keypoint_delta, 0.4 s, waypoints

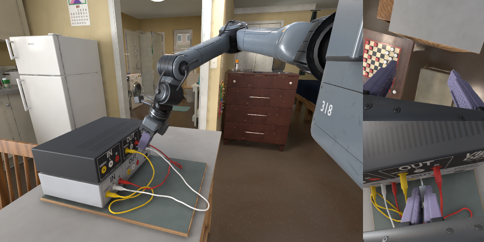R -132 286 591, -45 88 13, 28 0 96, 10. L -313 24 -72, -18 94 28, 95 24 -19, 94. Base. Camera 428, 0 32 95, 100 0 0

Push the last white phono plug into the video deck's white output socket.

R495500501501500510496500491 L500500500 B500500500
